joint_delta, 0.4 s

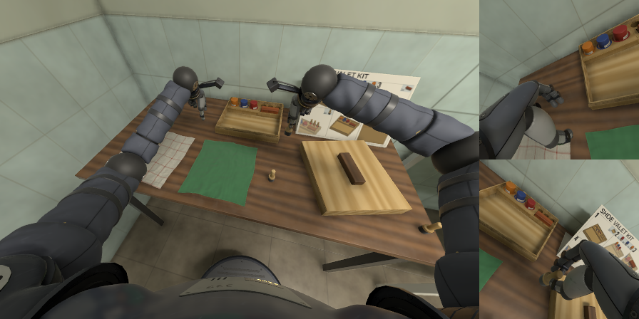R joints 83 38 -77 102 51 -89 71, 598 -153 212, 0 0 -100, 98 -18 0, 9, tips 15 33 124, 24 57 126, 7 56 126, -10 43 56, -22 41 51. L joints 58 20 -35 74 22 -86 35, 708 206 157, 1 0 -100, -98 -20 -1, 51, tips 15 -14 124, 24 -79 125, 7 -80 126, -10 -40 66, -21 -40 59. Torso joints 679. Base. Head 4 52. Camera 122 2 583, 62 4 -79, 7 -100 0

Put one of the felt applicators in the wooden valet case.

R501498500500500498501491t500508498i499496499m500495498r500500500l501499501 L498504502504502498499501t500500500m500500500l500500500 B597506573
